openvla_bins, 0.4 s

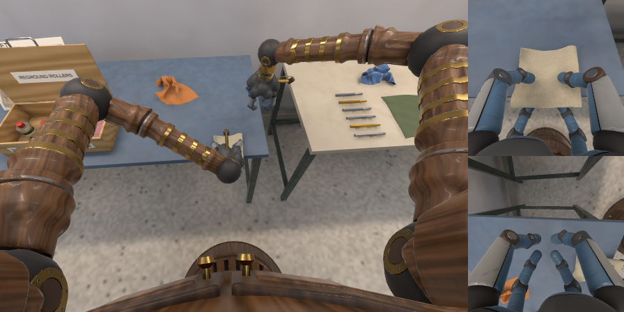R 115 -246 934, -1 33 95, -66 70 -25, 35, tips 0 -28 179, 27 0 179, 0 27 179, -27 0 179. L -29 -7 915, -4 -19 98, 67 -73 -11, 68, tips 0 45 178, 44 0 177, 0 -43 177, -43 0 177. Base. Camera 793, 0 -51 -86

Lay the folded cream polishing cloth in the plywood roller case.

128 128 128 128 128 128 46 128 128 128 128 128 128 128 128 128 128 128 128 129 129 125 128 128 128 79 128 122 128 120 128 128 128 135 128 135 128 128 128 128 128
